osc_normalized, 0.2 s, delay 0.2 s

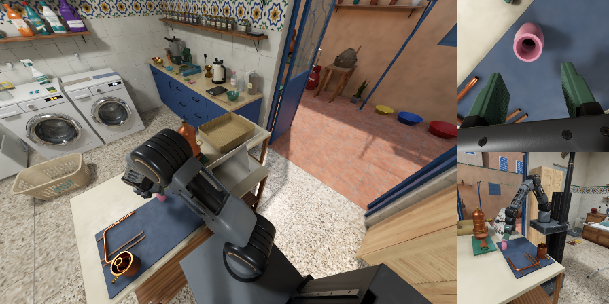R 517 177 946, 14 -9 -99, -50 -87 0, 62. Base. Camera 3 118 1613, 55 -42 -72, -61 -80 0

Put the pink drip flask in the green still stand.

[0.041, -0.021, -0.109, 0.000, 0.000, 0.000, -0.31, 0.000, 0.000, 0.000]
